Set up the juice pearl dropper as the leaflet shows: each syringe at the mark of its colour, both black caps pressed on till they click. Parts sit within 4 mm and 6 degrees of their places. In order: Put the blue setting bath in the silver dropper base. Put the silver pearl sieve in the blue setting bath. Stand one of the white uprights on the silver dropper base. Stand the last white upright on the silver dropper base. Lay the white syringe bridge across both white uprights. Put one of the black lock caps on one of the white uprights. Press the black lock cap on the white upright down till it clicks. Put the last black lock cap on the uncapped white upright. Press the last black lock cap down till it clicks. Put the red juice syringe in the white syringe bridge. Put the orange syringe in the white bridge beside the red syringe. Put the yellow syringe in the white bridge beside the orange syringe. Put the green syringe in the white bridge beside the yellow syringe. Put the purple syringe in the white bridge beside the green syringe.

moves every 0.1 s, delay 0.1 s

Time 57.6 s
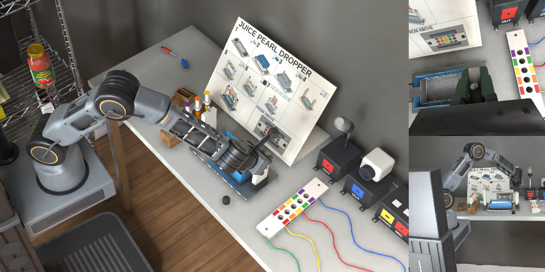C551 R544831498553571547566501425016e447752488

hold
hold
R500501500
hold
R500502500
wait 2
R500502500500500501540
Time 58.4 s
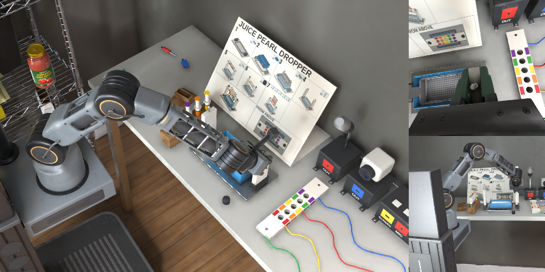C551 R544831498553571547566501425016e447752488

R500502500500500501540
R500502500500500500540
R500500500500500500540
R500500500500500500536
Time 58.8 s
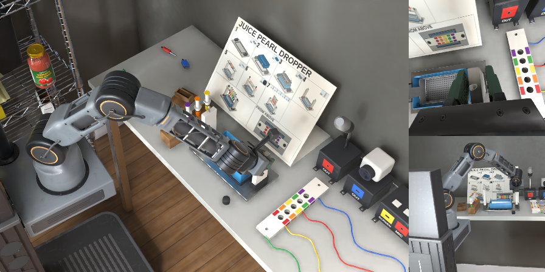C551 R544832498553571547566501425035e447752488

hold
hold
hold
hold
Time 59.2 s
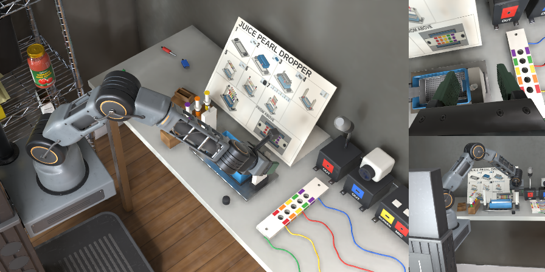C551 R544832498552571547566501425067e447752488

hold
R497493497
R491482492
R486470485
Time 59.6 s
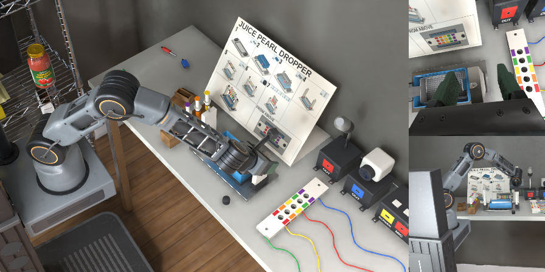C551 R543830497552571547566501425067e447752488

R485464476
R495472468
R512490462501500499500
R527510463
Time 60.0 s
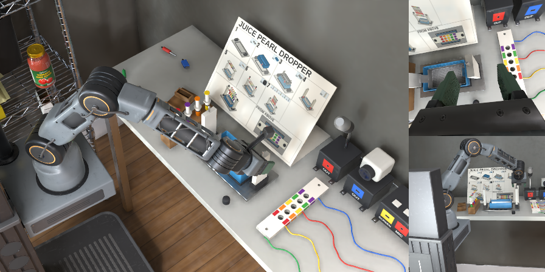C551 R539818486553571547566501425067e439746485

R534523468501499499500
R535532477
R534539484501500499500
R531544492
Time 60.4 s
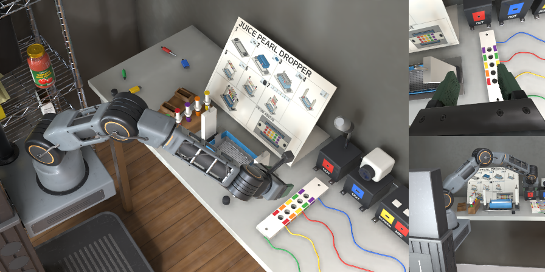C551 R553828474553569549567501426067e451760477

R527546498
R522542504500500499500
R516534507
R509522506
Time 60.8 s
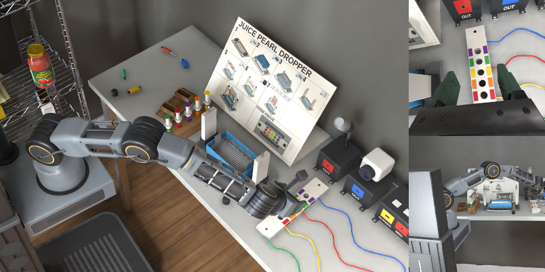C551 R564846473553569550567502426067e462779474

R503510503500501499500
hold
R500500500
hold
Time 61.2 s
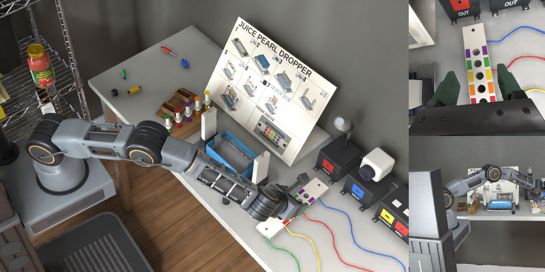C551 R565850475554568549567501425067e464784474

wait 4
R499500500
hold
hold
hold
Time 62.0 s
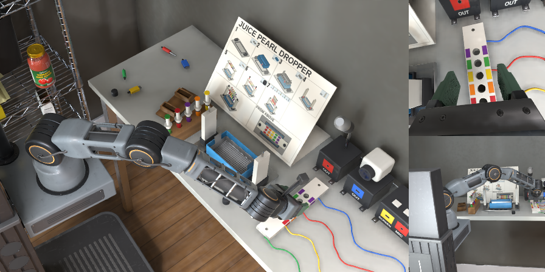C551 R565850474554568549567501425067e464784474

R505509503
R509518507500499500500
R509524508
R507519506
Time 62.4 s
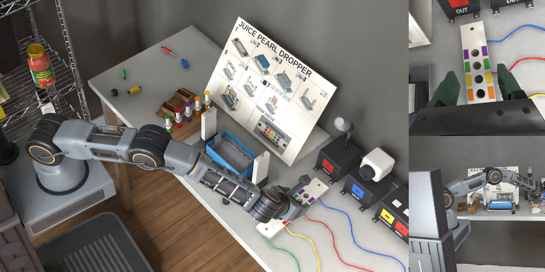C551 R567855476554568550567501426067e465788475

R503511503
hold
R500500500
hold
R500500500500500500460
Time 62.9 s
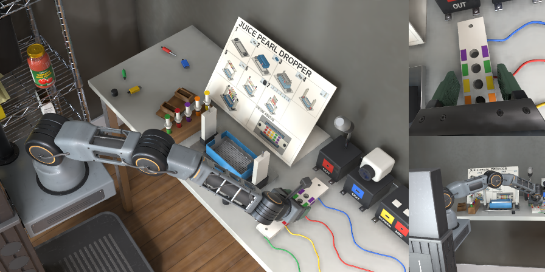C551 R569859477554568550567501426067e467794475

R500500500500500500460
R500500500500500500460
hold
hold
R500500500500500500460
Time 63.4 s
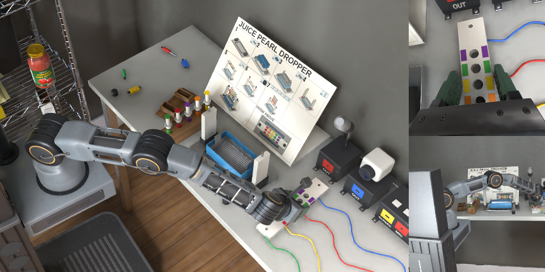C551 R569859477554568550567501426054e467794475

R500500500500500500490
R500500500500500500490
R500498500500500500490
R500488500501502499500
R499474500501504499500
R497462499501509498500
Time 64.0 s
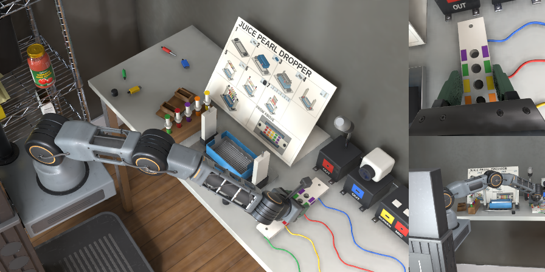C551 R569858477554568550567501425054e466792475

R493459498501515498500
R490463498501518498500
R488469498501519498500
R486474498501520498500
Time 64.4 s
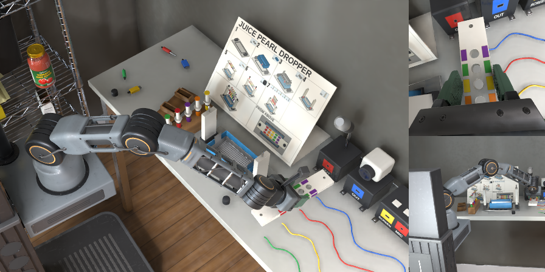C551 R566842477565565539551501414054e460773478

R485476498500520499500
R483477499500519499500
R482478499500519499500
R480480500500520500500
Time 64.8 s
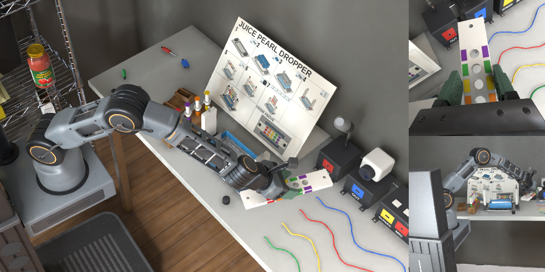C551 R560831476575563519524500403054e451758484

R479480501500520500500
R478481504500519499500
R477480505500519499500
R477481509499520500500
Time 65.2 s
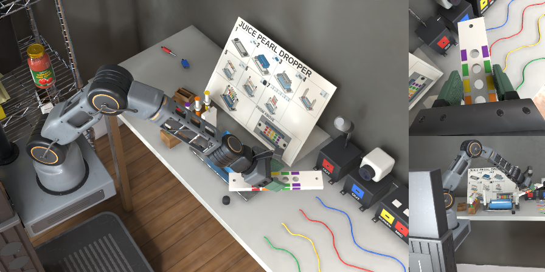C551 R551823476578562497496501400054e442747490

R477481514499520500500
R479482521499520500500
R483482527500519500500
R489485534500519500500
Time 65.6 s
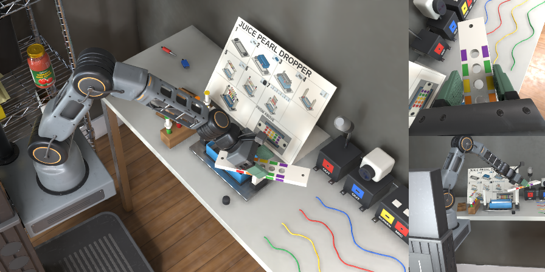C551 R542815482574561474467500406054e432740497

R496487538500520501500
R501490541501520502500
R504493543502519503500
R505497547502516503500
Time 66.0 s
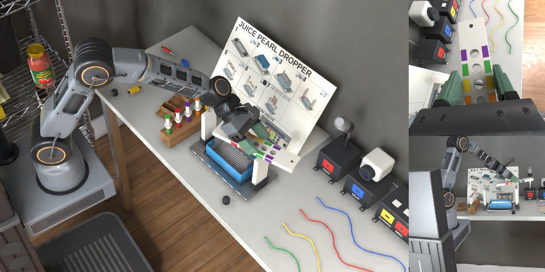C551 R539809497563563454441500419054e433741505

R504500549502513503500
R496503538502508503500
R488505522502505502500
R490503508
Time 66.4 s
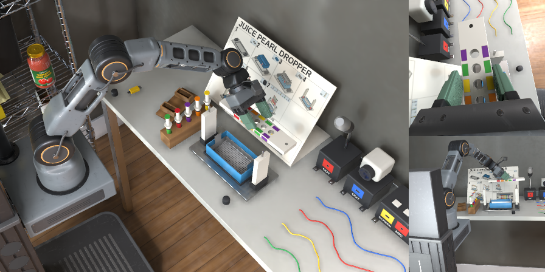C551 R540809515550567445426499432054e440748515

R496501502
hold
hold
R487500497
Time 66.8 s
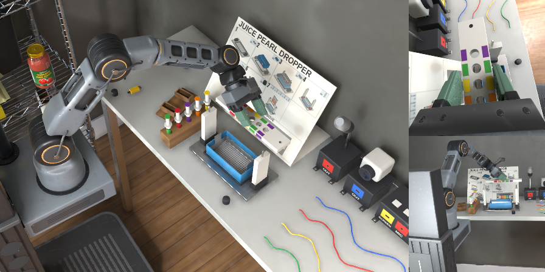C551 R537810518548568444425499434054e439748516

R474501494500499499500
R470502493
R475505495
R486509497500500500500
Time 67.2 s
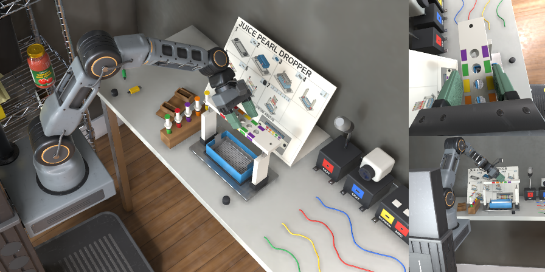C551 R529811516550567445426500433054e433743514

R495508499
R499508500
R500508500
R500511500
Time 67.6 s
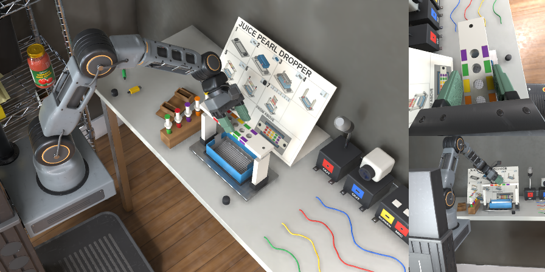C551 R525814515550567445426500433054e431742514

R500514500
R500514500
R500510500
hold
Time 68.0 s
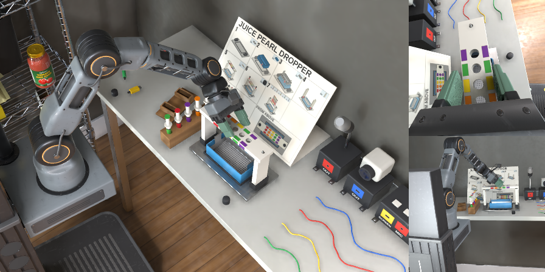C551 R525820515550567445426500433054e433743514

hold
R500502500500500500513
hold
hold
hold
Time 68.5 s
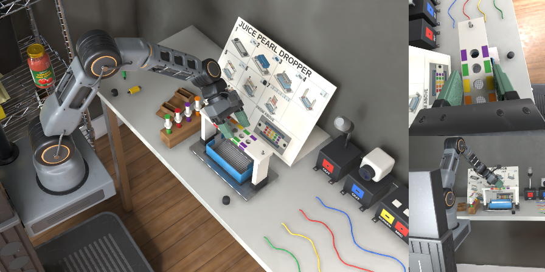C551 R525821515550567446426501433054e433743515

hold
hold
R499498501
R496488506500499500500
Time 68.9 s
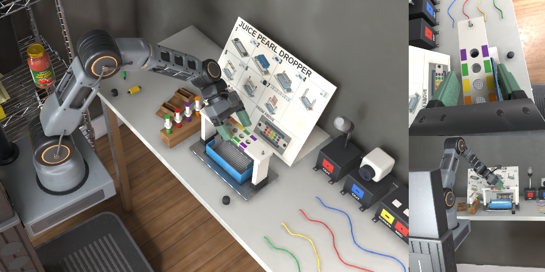C551 R525821515550567445426501433067e433743515

R490478513500498500500
R478480526501495501500
R468490537501492501500
R463497542501489501500
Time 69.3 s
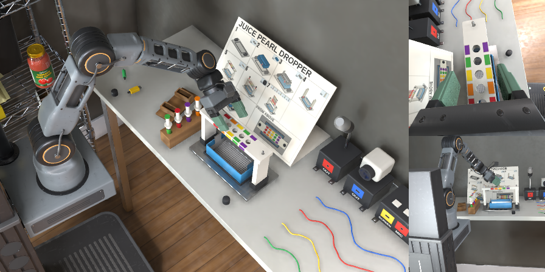C551 R520815521552568448428501430067e428740515

R461501542501486501500
R460504540501484501500
R458505539501483502500
R457506538501483502500
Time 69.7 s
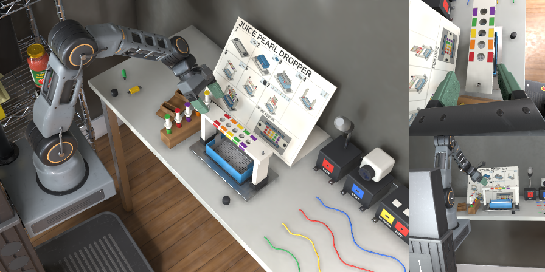C551 R504814538560569459443501418067e417736516

R456508537501483502500
R455509536501482502500
R454510535500482502500
R454511533500483502500
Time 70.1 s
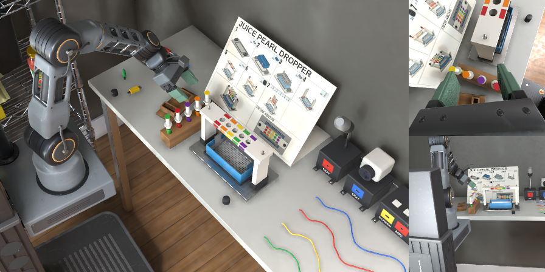C551 R486817554567571476465501406067e407733514

R453512532501483502500
R452513530501482502500
R451513529500482502500
R451514528500482503500
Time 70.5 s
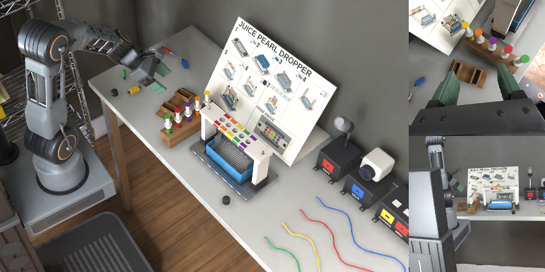C551 R466822567569572493490501401067e401732513

R450516527500482503500
R449518525500483502500
R449520525500483502500
R451522523500484502500
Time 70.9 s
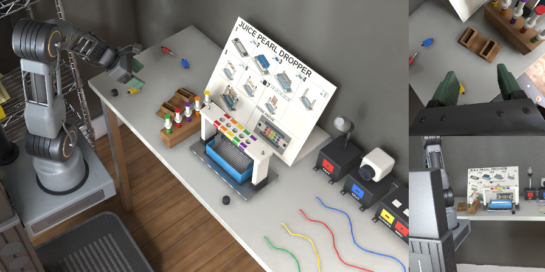C551 R445828578567574510515500401067e397732515

R453524522500485502500
R456530521499488502500
R462534521499492501500
R478533517500495501500
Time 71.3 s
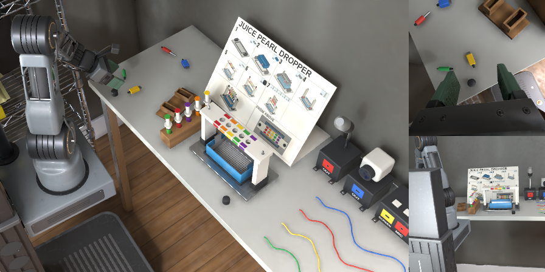C551 R425838588562575523535500406067e393734524

R492529512
R500517505
R501506502500499500500
hold
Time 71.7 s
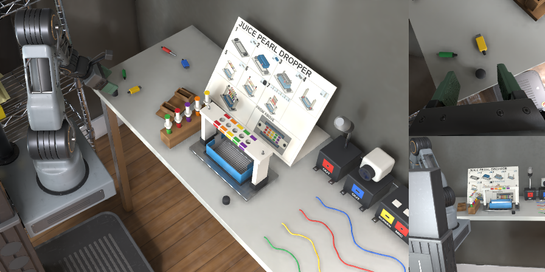C551 R420849593560576525539500408067e391740536

R500500499
R501502499500500500472
R505510500
R509520500
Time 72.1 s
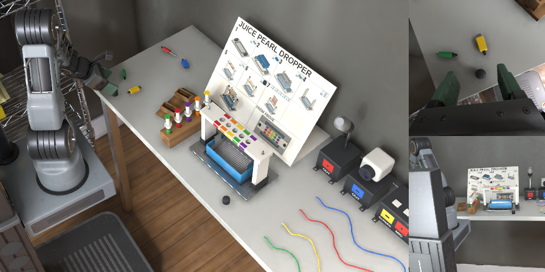C551 R420850593560576526540500408067e391740536

R511524502
R509520502
R506511502
R502504501
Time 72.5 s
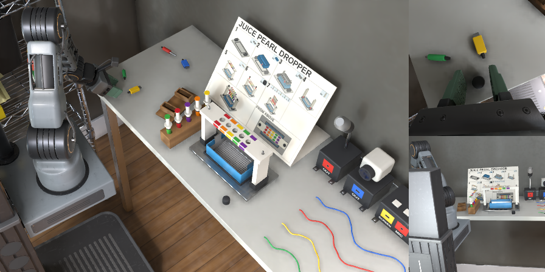C551 R424858593560576525539500408039e393745544

hold
hold
R500500500500500500461
hold
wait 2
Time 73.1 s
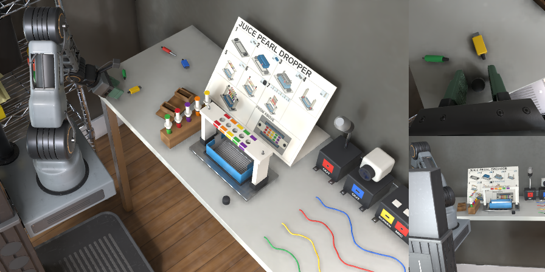C551 R424860594560576526540500408039e393745545

hold
hold
hold
hold
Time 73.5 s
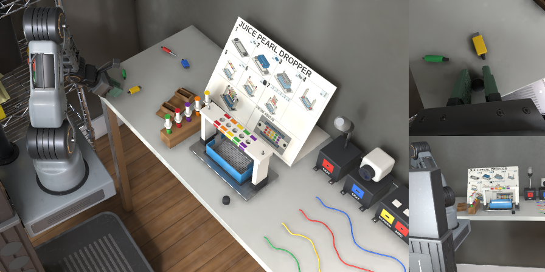C551 R424860594560576526539500408023e393745545

R500498500
R501488499
R502477498
R507465495500501500500
R514458491500503500500
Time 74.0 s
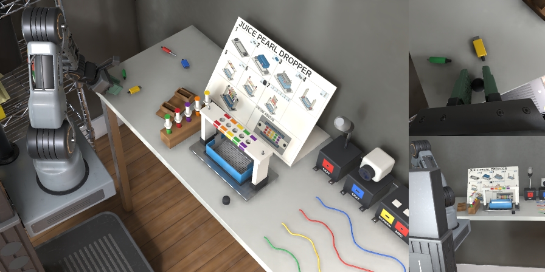C551 R424855593560576526540500408022e393742541

R522457485500504500500
R528461481500505500500
R532465479500505500500
R535468477499506500500
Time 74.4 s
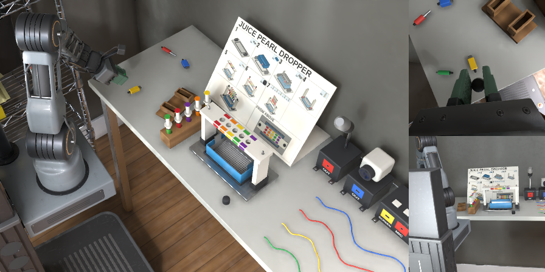C551 R433838588561576523535500406022e396734524

R537471476499506500500
R539474475500505500500
R540476474500505500500
R540478473500506499500
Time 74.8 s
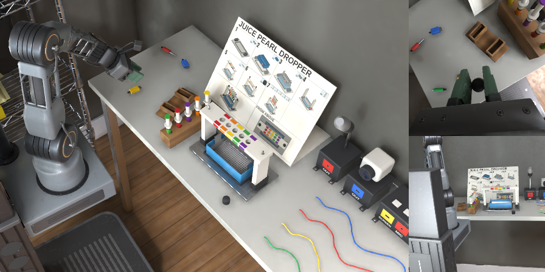C551 R448825578562576518528500404022e397731509

R541480473500506499500
R542482473500505500500
R543483472500505500500
R543484472500506499500
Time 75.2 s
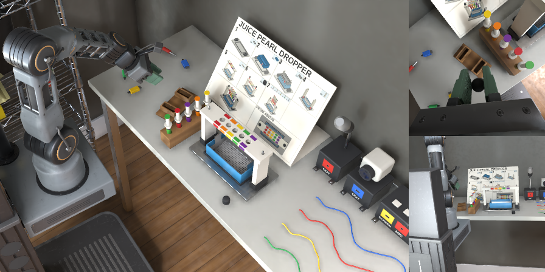C551 R465817566563576513520500402022e396730502

R543486472500506499500
R544488472500505500500
R544491472500505500500
R544493472499505500500
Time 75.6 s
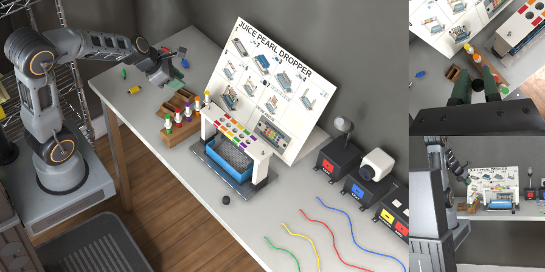C551 R484810554564576508513500401022e397730501

R544496472500504500500
R542499473500503499500
R533505479
R522510487
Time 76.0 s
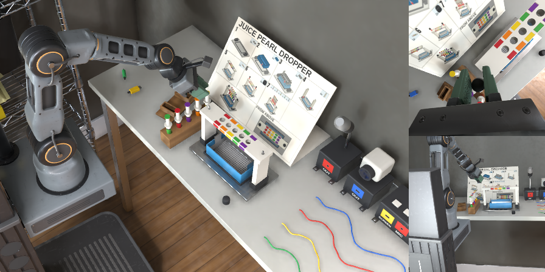C551 R502808542565576505507500400022e404731504

R511508494
hold
hold
R499501501
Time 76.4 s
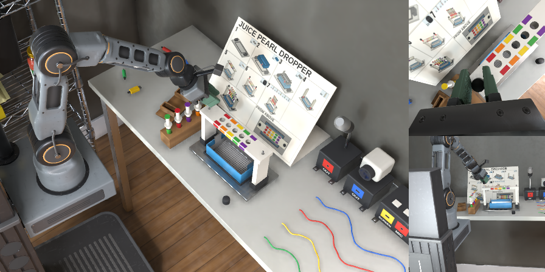C551 R508811538565576504506500400022e409732505

hold
hold
R500504501500501501500
R500507501
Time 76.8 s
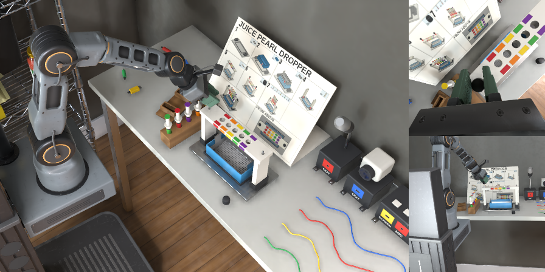C551 R507811539565576504506500400022e409732505

R500508501
R499508500
R499507500
R500507500
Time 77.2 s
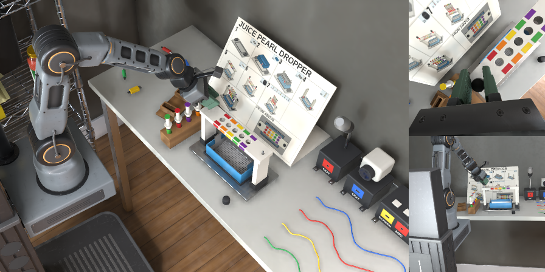C551 R507814539565576503505500400022e410732506

R500507500
R500507500
R500504500
hold
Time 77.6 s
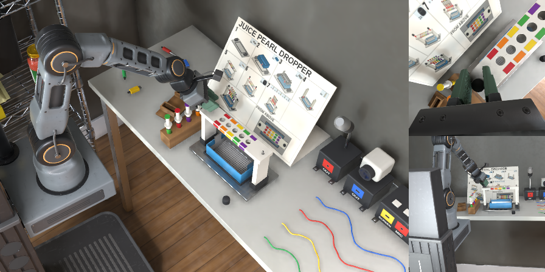C551 R507817539565576504506500400022e412732507

hold
R500500500500500500510
R500500500500500500509
hold
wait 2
